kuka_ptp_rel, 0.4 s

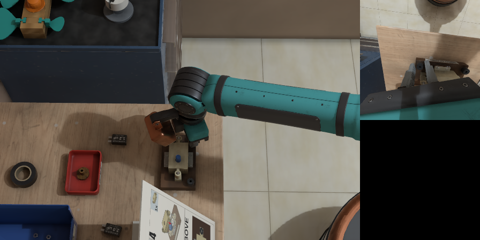R joints 20 8 95 0 77 -37, 694 -236 35, 0 0 -100, -29 96 0, 25. Camera 719 407 1363, 0 -46 -89, -100 3 -2

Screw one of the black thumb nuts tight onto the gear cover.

PTP_REL {A1 -0.13, A2 -0.08, A3 0.11, A4 -0.38, A5 -0.25, A6 0.22}
GRIP(10.8)
